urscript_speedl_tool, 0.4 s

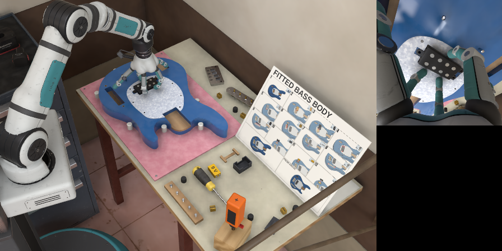R -187 1291 1389, -2 100 0, 96 2 27, 158, tips 0 -121 127, 39 -12 148, 69 95 129, -22 30 145, -35 -12 145. Base. Camera 1354, -1 74 67, 100 2 0

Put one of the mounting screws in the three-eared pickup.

speedl(in_tool([-0.001, 0.000, -0.013, 0.00, 0.00, 0.00]), a=5)
rq_move(0)
set_thumb([0.000, 0.003, 0.003])
set_index([-0.001, 0.000, -0.002])
set_middle([0.000, 0.000, 0.000])
set_ring([0.000, 0.000, 0.000])
set_little([0.000, 0.000, 0.000])
set_base([0.000, 0.000, 0.000])
